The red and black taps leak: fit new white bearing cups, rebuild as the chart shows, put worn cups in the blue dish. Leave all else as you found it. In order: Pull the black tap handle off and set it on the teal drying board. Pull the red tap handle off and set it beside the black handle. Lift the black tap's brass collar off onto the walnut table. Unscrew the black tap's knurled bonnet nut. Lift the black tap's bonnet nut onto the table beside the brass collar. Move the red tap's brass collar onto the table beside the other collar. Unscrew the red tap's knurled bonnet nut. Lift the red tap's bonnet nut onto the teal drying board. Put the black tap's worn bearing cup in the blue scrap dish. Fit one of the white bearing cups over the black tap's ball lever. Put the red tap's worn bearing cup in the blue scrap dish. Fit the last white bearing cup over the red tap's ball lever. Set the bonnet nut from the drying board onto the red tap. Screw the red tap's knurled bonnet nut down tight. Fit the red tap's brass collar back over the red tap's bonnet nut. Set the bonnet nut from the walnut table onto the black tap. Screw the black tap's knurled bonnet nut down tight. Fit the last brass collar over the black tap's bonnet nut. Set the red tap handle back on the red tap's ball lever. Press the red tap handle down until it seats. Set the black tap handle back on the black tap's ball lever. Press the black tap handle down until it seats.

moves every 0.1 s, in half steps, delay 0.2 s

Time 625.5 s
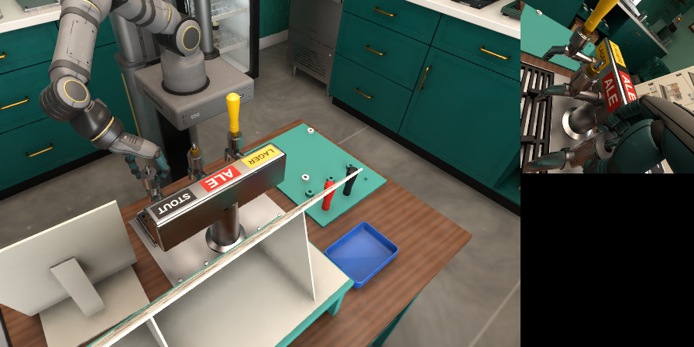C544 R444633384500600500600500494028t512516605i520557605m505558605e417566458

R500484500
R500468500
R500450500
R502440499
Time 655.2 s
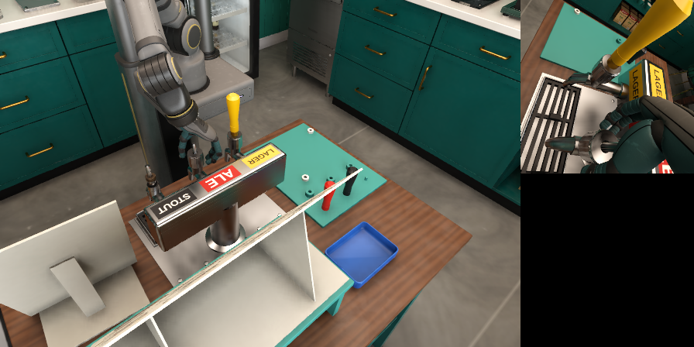C544 R466635401468595504594532490045t512510605i520568605m505568605e436551468

R495498493497654499500
R493498494497654499500
R493498494497654499500
R494498496497654499500
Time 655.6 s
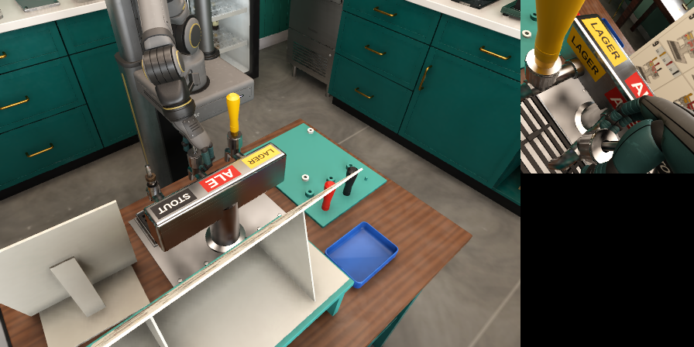C544 R466635401481595526555532423045t512510605i520568605m505568605e442547475

R494498496499654498500
R493498499500654500500
R494498500498656501500
R494500500499656503500e520508481
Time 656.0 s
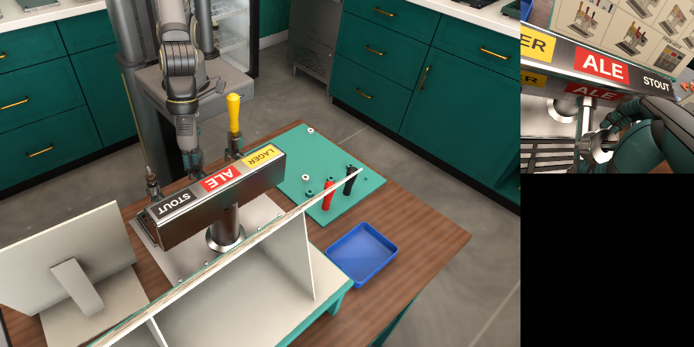C544 R465635401507595531480532408045t512510605i520568605m505568605e447546478

R494500502499656503500
R495500504499656503500
R496500506499656503500
R497500508501654502500
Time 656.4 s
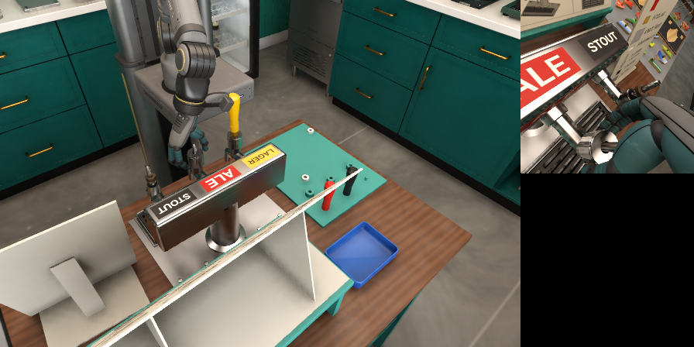C544 R465635401528595516417532454045t512510605i520568605m505568605e451547475

R499500507501654502500
R500500506501654502500
R503500507501646502500
R502500506501608502500e504516473
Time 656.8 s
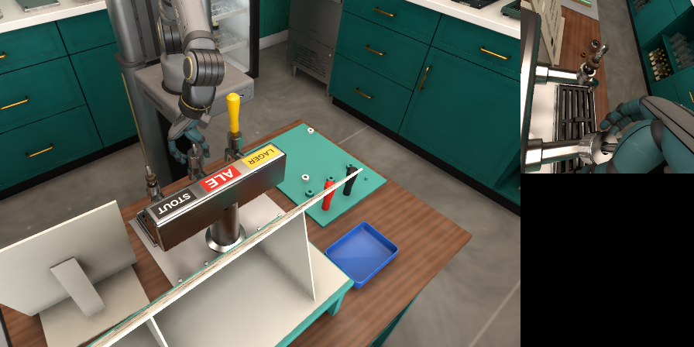C544 R465635401530595490411532532045t512510605i520568605m505568605e454551469

hold
hold
R500498500500508500500
hold
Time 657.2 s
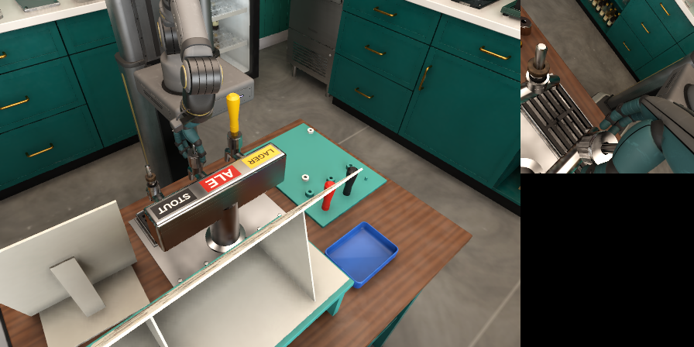C544 R465635402521595478434531569045t512510605i520568605m505568605e455553465

hold
R501500497500498500500t501503500i500497500m500497500
R501500497500496500500t501505500i500495500m500495500
R501500497500492500500i500495500m500495500
R499500498500488500500t500505500i500495500m500495500
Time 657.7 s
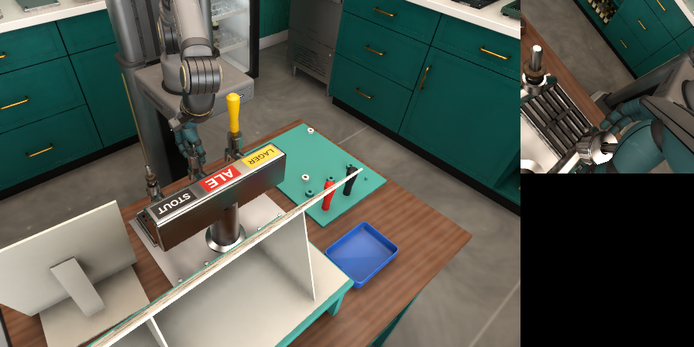C544 R465635402521595478435531569043t512511605i520567606m505567605e455553465

R499500498500472500500t500504500i500494500m500495500
R498500496500452500500t500504500i500494500m500495500
R498500494499418498500t500501500i500499500m500499500
R497498493500386500500t500507499i500497499m500497499
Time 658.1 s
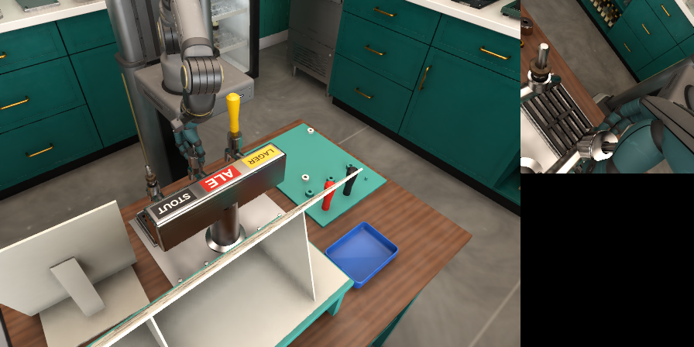C544 R465635401523595480428531563034t513515605i520561606m505562606e455552466

R499498492500362500500t500513497i499494498m500494498
R501498491500352500500t500517496i499492498m500492497
R501498491500348500500
R501498493500346500500t500517496i499491498m500491497
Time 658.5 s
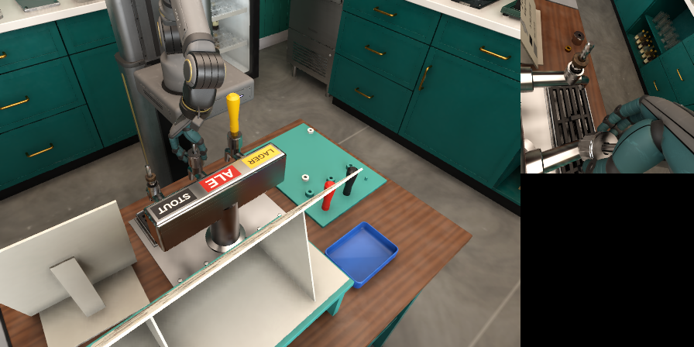C544 R465635401531595497406531511031t513517604i520560605m505561605e453549471

R504498494500346500500
R504498494500346500500
R505498496498346501500
R505498496498346501500
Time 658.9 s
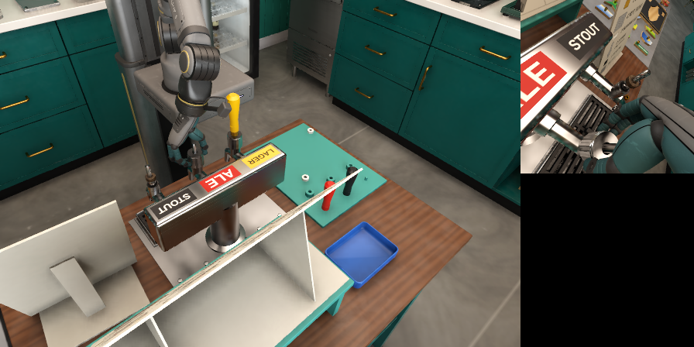C544 R466635401521595524435532431031t514517604i520560605m505561605e450547476

R506498498498346501500
R506498498500346500500e464504491
R504498500500346500500
R504498500501346497500
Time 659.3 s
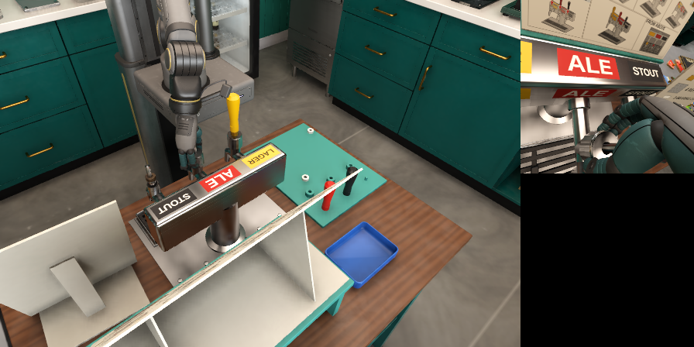C544 R466635401499595531499531405031t514517604i520560605m505561605e446546478

R503498503501346497500
R503498503501346497500
R502498504501346497500
R502498504501346497500e454534445
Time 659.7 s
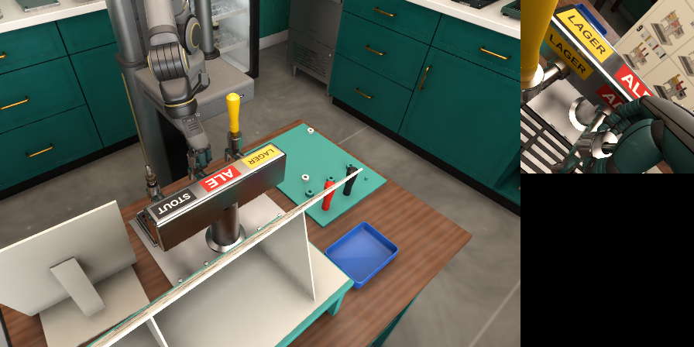C544 R466635401476595521570532436031t514517604i520560605m505561605e440548473

R500498504502346499500t498516496
R498498505502346499500
R497498503502346499500
R495498504503346501500
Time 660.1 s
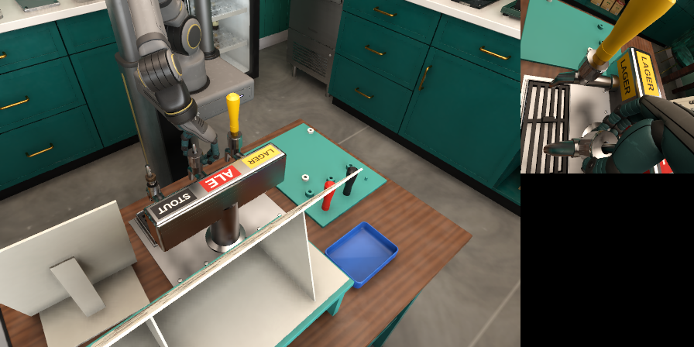C544 R466635401469595496594532509031t515517604i520560605m505561605e433553465

R494498502503346501500
R494498500501346502500
R494498500501346502500
R493498499501354502500
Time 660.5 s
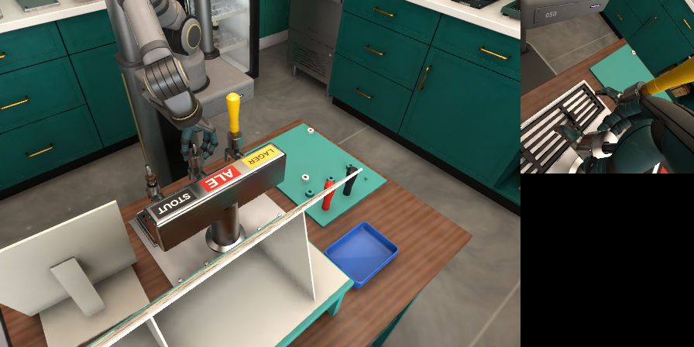C544 R466635402485595472548531582031t514517604i520560605m505561605e432558459

R497498497501392502500
R499498498
hold
R502500499500492500500
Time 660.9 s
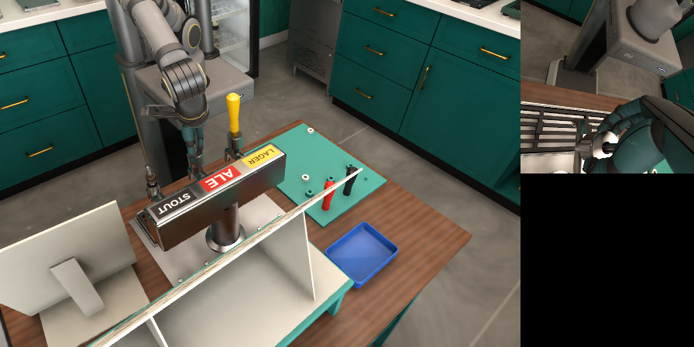C544 R465635402503595469491531595031t513517604i520560605m505562605e432560456

hold
hold
R502498499500504500500t498512498i499493499m500493499
R502498499500512500500t499504500i500498500m500498500
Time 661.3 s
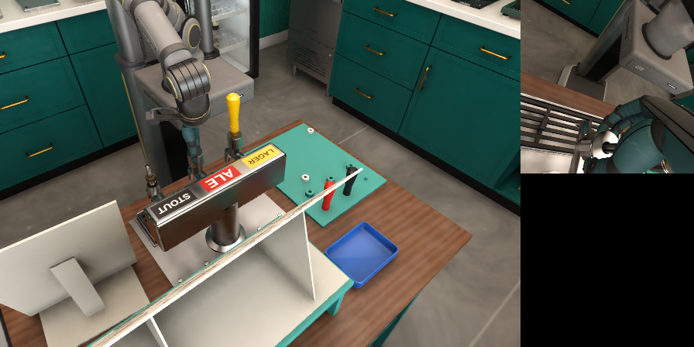C544 R465635402505595469485531594031t513517604i520560605m505562605e432560456

R504500498500528500500t500499500i500501500m500501500
R504500500500548500500t500499500i500501500m500501500
R506500500500584500500t501498500i500502500m500502500
R506500498500616500500t501498500i500502500m500502500e492492512
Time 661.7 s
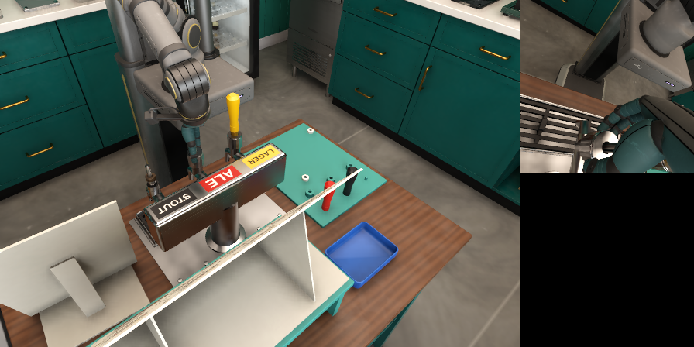C544 R465635401503595469492531595033t513516605i521561605m505563605e432560456

R507500497500638500500t500495500i499506500m500505500
R507498495500650500500i499506500m500504500
R507498495502652499500i499504500
R506498493502654499500
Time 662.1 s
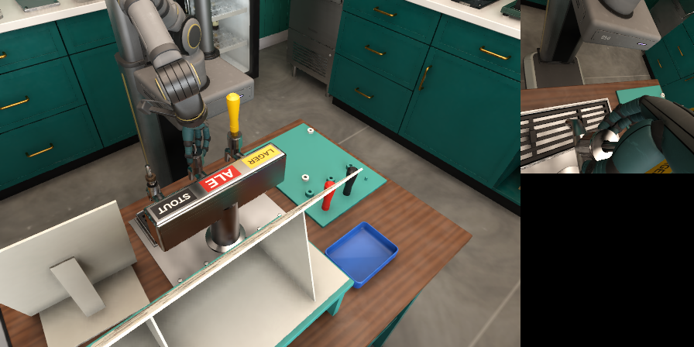C544 R466635401484595472548532582040t513513605i520566605m505566606e432558459

R503500492501654497500
R501500491499654498500
R499498492499654498500
R499498492500654500500
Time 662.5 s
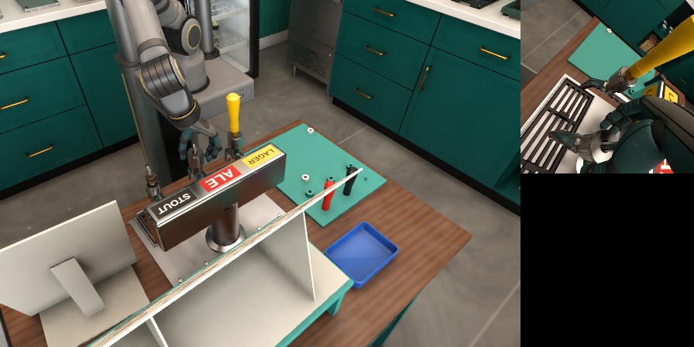C544 R466635401469595494593531519045t513511605i520568605m505568606e434553466

R496498491500654500500
R497500493500654500500
R495498493497654499500
R494498496497654499500
